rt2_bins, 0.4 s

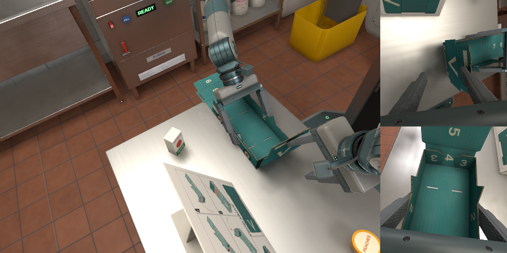R 587 -45 17, 1 64 -77, 100 -2 0, 121. L 590 144 133, -1 -49 -87, -2 -87 49, 74. Camera 895 316 692, -18 -58 -80, -88 46 -14

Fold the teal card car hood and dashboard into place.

0 128 128 128 128 128 128 25 127 78 114 139 129 127 51
